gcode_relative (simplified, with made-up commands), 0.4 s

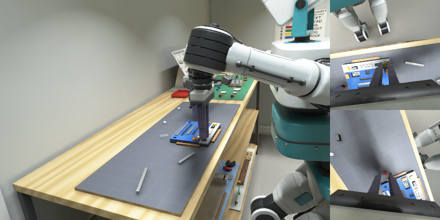R 425 -151 45, 0 0 -100, -74 67 0, 25. L 370 69 50, 0 0 -100, 16 99 0, 16. Base. Camera 258 874 408, 28 -91 -31, -96 -27 -8

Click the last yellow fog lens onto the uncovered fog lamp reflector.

T1 G91 G1 X0.5 Y-0.2 Z-12.1 A-0.2 B0.0 C0.3 S25.4
T2 G91 G1 X0.7 Y0.2 Z-17.4 A0.0 B0.0 C0.0 S0.1
